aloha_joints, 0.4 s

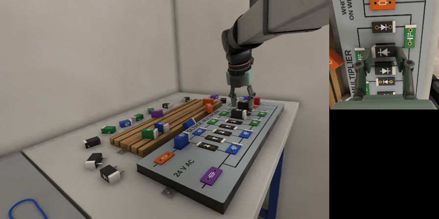R joints 54 83 135 135 -13 -67 39, 475 -664 62, 0 -34 -94, -100 0 0, 45. Torso joints 702. Base. Camera 279 -12 256, 63 -72 -30, -77 -63 -9
[0.943, 1.448, 0.135, 0.135, -0.219, -1.172, 0.685, 0.47, 0.702, 0.000, 0.000, 0.000]

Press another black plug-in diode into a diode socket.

[0.947, 1.423, 0.138, 0.138, -0.210, -1.151, 0.688, 0.31, 0.702, 0.000, 0.000, 0.000]
